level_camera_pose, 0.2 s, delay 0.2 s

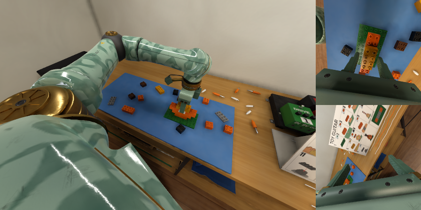R 458 168 -170, 34 74 57, 27 51 -82, 110. L 122 375 319, 0 100 0, 44 0 90, 51. Base. Head 47 49. Camera 466, 0 76 66, 100 0 0
R614542208534574557527551418110 L531594330500600500544500590051 B500500500 E500500

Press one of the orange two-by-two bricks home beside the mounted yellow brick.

L527590332500600500544500590051
